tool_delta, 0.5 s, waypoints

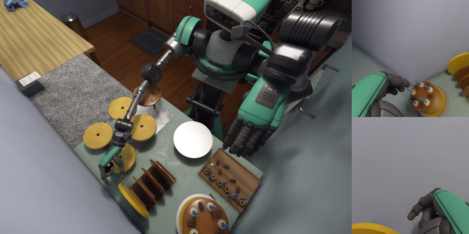R -236 701 104, 28 62 -74, -84 -23 -50, 22, tips 15 22 125, 15 72 126, 7 44 74, -10 40 66, -21 39 60. L 155 353 174, 0 100 0, 50 0 87, 96, tips 15 12 123, 21 -106 124, 4 -106 125, -13 -107 122, -28 -104 102. Base. Camera 887, 1 87 50, 100 -1 0

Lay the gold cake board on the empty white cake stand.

R495502506497501500500t500500500i500499500m500500500r501500500l500500500 L500501500 B500500500
